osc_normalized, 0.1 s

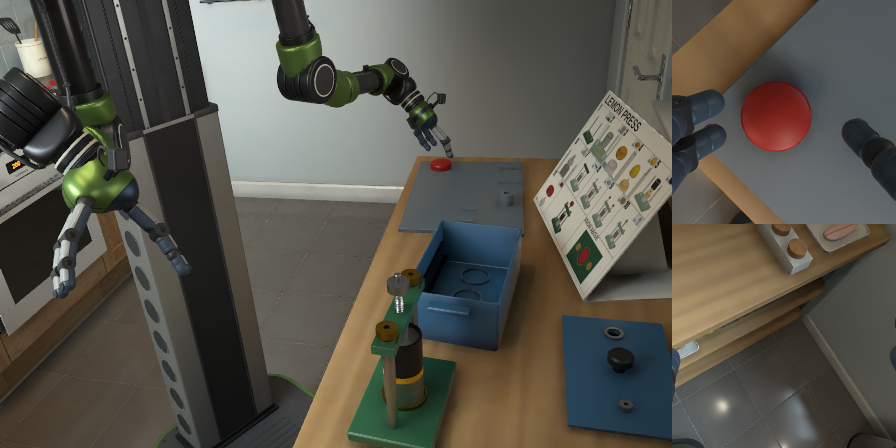R 455 -355 333, 67 -24 -71, 1 -95 32, 126, tips 0 -75 146, 12 74 147, -12 74 147. L 116 674 70, 15 40 -90, 95 -31 2, 71, tips 0 45 145, 12 -44 147, -12 -43 146. Base. Camera 1102 -579 707, -67 58 -47, 69 72 -9

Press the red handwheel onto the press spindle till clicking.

[0.000, 0.000, 0.000, 0.000, 0.000, 0.000, -1.00, 0.000, 0.000, 0.000, 0.000, 0.000, 0.000, 0.000, 0.000, 0.000, 0.002, -0.001, -0.004, 0.000, 0.000, 0.000, -0.14, 0.000, 0.000, 0.000, 0.000, 0.000, 0.000, 0.000, 0.000, 0.000, 0.000, 0.000, 0.000]
